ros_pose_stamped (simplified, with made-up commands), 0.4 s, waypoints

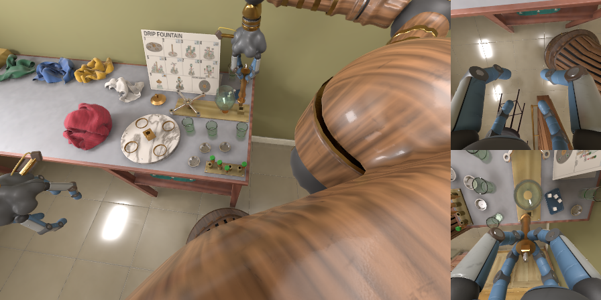R 561 -449 1125, 0 0 -100, 1 -100 0, 18, tips 0 -18 178, 18 0 178, 1 19 179, -20 0 179. L 460 359 1050, 0 0 -100, 0 -100 0, 90, tips 0 55 179, 55 0 179, 0 -55 179, -55 0 179. Base. Camera 89 -36 1605, 39 -26 -89, -55 -83 0
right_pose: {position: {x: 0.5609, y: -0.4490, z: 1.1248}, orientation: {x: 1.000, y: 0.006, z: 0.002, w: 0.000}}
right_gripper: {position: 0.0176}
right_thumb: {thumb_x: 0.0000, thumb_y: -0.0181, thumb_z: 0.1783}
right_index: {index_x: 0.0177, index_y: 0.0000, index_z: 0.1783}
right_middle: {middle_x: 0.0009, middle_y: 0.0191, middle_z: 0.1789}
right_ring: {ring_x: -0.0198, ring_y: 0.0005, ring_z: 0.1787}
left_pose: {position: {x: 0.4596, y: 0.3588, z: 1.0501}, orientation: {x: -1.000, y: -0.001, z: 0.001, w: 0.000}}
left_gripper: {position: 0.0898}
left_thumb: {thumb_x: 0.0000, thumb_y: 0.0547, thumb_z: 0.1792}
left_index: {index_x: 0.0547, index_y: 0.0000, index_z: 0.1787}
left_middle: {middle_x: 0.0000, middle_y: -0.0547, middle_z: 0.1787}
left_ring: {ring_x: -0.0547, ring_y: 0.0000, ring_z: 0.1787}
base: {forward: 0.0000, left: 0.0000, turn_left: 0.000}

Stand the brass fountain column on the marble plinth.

right_pose: {position: {x: 0.5100, y: -0.3215, z: 1.1636}, orientation: {x: 0.997, y: -0.081, z: -0.001, w: 0.001}}
right_gripper: {position: 0.0027}
right_thumb: {thumb_x: 0.0000, thumb_y: 0.0107, thumb_z: 0.1585}
right_index: {index_x: -0.0219, index_y: -0.0001, index_z: 0.1468}
right_middle: {middle_x: -0.0010, middle_y: -0.0229, middle_z: 0.1469}
right_ring: {ring_x: 0.0215, ring_y: 0.0000, ring_z: 0.1467}
left_pose: {position: {x: 0.4594, y: 0.3590, z: 1.0500}, orientation: {x: -1.000, y: -0.001, z: 0.001, w: 0.000}}
left_gripper: {position: 0.0897}
left_thumb: {thumb_x: 0.0000, thumb_y: 0.0549, thumb_z: 0.1792}
left_index: {index_x: 0.0543, index_y: 0.0000, index_z: 0.1793}
left_middle: {middle_x: 0.0000, middle_y: -0.0543, middle_z: 0.1794}
left_ring: {ring_x: -0.0543, ring_y: 0.0000, ring_z: 0.1793}
base: {forward: 0.0001, left: 0.0002, turn_left: 0.000}
